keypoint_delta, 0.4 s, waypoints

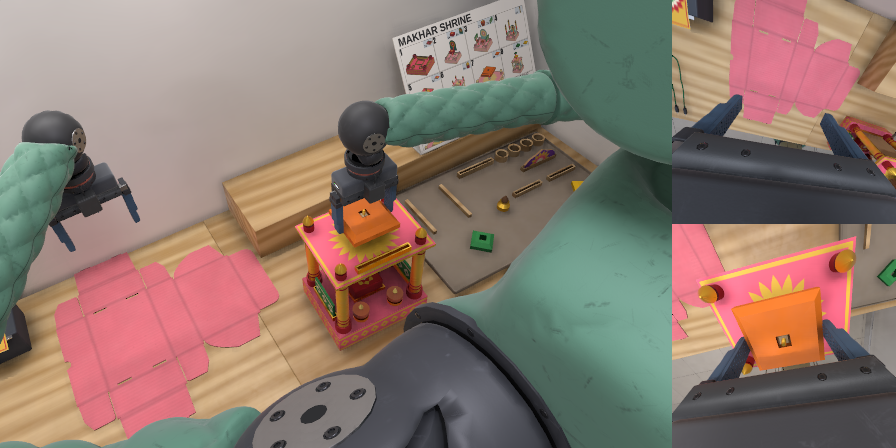R 24 760 710, -1 100 0, 88 0 48, 99. L -455 725 661, 0 100 0, 83 0 56, 110. Base. Camera 1043, -3 74 67, 100 4 0

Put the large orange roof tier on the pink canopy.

R500538500508500505492500495 L500501500499499500499499500 B500500500
